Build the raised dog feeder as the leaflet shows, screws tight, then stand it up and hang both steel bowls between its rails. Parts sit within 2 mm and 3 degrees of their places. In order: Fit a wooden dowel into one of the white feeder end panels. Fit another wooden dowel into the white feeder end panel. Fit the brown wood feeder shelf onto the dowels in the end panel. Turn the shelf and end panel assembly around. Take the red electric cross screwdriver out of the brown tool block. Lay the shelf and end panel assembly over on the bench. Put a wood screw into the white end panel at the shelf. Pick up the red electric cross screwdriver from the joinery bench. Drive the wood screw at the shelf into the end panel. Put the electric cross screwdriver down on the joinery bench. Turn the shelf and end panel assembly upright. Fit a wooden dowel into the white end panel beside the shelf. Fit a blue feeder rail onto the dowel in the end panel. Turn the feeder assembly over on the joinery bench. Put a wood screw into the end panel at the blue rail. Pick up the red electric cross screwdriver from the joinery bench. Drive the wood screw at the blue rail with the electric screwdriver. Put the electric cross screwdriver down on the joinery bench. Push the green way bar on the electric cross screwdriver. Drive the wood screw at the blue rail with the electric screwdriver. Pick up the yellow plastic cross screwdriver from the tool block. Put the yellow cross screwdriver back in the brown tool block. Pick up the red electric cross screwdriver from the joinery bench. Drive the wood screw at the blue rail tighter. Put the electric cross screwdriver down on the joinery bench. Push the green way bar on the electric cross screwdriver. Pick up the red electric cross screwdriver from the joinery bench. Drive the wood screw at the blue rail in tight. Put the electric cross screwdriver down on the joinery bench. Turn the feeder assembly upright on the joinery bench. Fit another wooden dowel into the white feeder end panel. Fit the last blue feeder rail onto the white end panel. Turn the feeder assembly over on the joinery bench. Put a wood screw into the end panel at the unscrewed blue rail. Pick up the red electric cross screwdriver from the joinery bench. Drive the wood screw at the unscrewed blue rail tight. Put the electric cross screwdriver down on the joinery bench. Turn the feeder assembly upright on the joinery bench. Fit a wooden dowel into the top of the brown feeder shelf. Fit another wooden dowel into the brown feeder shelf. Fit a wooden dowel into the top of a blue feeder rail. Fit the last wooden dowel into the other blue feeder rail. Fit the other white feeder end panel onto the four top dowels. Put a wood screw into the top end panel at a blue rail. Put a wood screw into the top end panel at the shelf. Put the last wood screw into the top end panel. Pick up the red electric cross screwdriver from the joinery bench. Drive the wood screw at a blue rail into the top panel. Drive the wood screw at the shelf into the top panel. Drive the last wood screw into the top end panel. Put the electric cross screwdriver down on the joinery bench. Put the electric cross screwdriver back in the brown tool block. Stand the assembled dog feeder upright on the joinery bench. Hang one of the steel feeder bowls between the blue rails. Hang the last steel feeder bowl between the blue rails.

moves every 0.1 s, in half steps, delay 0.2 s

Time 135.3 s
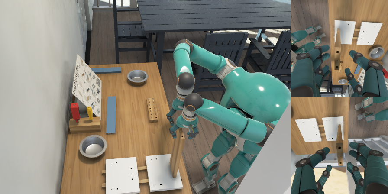C543 R546720446501599488599501513050t500466645i512533646m488533646e553670528 L547721427497599510401499487050t500534645i512467647m488467647e617681399

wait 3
R497504500 L500506500
L503506500
hold
L500502500
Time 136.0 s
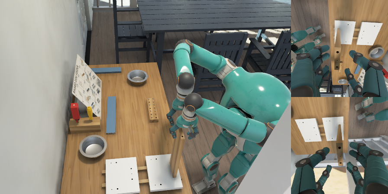C543 R546720446501599488599501513050t500466645i512533646m488533646e553670528 L547721427497599510401499487050t500534645i512467647m488467647e617681399

hold
R500502500 Li500501500m500501500
R500496507496502498500 L502496503497500500500t500496500i500503500m500503500
R499486518492502496500 L507484510494500502500t500486497i500512498m500511498
R494470536487504492500 L514464519488500504500t500494499i500505499m500505499
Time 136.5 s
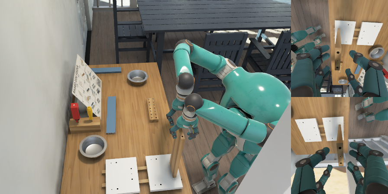C543 R546720446501599488599501513050t500466645i512533646m488533646e553670528 L547721427497599510401499487050t500534645i512467647m488467647e618681399

R493454552480508490500 L523446528484500505500t500485496i500513497m500513497
R493454552480508490500e502494583 L523448528482500503500t500506502i500496501m500496501
R497466540484504492500 L517460523487500502500
R497482520492502496500 L508480511493500500500
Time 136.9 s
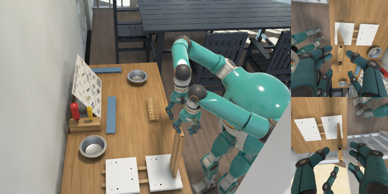C543 R545714453505597478600497509050t500466645i512533646m488533646e552669540 L550714431495600502401495487032t500524643i512475646m488475645e619675401

L503494500
hold
R500500500
hold
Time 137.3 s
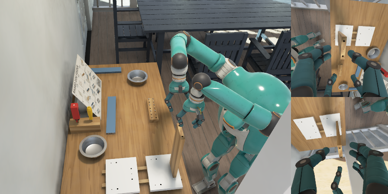C543 R545709459508595471600494507050t500466645i512533646m488533646e552669548 L552708434494600496401493488043t500530646i512471647m488470646e620671404

hold
hold
R500500500
L500500500
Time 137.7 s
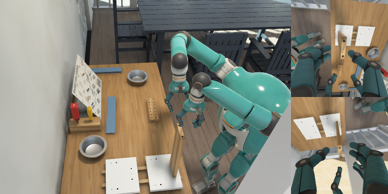C543 R545709459508595471600494507050t500466645i512533646m488533646e552669548 L553708434494600496401493488043t500531646i512470647m488470646e620671404

hold
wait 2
L494512505502500499500
L487526509502500496500
L482540516504500492500
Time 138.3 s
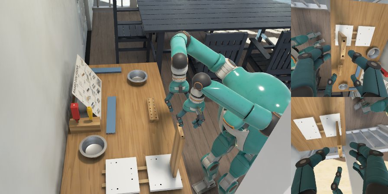C543 R545709459508595471600494507050t500466645i512533646m488533646e552669548 L552708434494600496401493488043t500531646i512470647m488470646e620671404

R500500500499500498500 L480546520506500491500
L483538515504500492500
L490522510502500496500
L496512505502500499500
